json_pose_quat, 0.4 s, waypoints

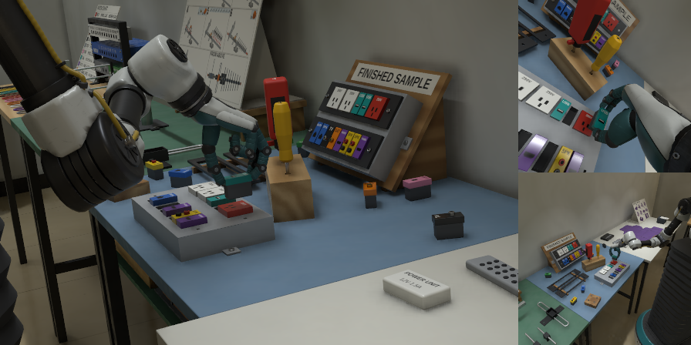R 380 -427 107, 0 0 -100, 48 -88 0, 40, tips 15 20 124, 23 75 126, 6 74 125, -10 41 57, -22 41 52. Base. Camera -955 -647 455, 96 13 -25, 11 -99 -10
{"arm": {"position": [0.380, -0.427, 0.107], "rotation": [0.002, 0.969, 0.247, 0.000], "gripper": 0.040, "thumb": [0.015, 0.020, 0.124], "index": [0.023, 0.075, 0.126], "middle": [0.006, 0.074, 0.125], "ring": [-0.010, 0.041, 0.057], "little": [-0.022, 0.041, 0.052]}, "base": [0.000, 0.000, 0.000]}

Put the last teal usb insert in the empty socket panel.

{"arm": {"position": [0.423, -0.398, 0.094], "rotation": [0.000, 0.967, 0.253, -0.002], "gripper": 0.025, "thumb": [0.016, 0.036, 0.121], "index": [0.023, 0.066, 0.124], "middle": [0.006, 0.067, 0.123], "ring": [-0.010, 0.043, 0.056], "little": [-0.021, 0.041, 0.052]}}
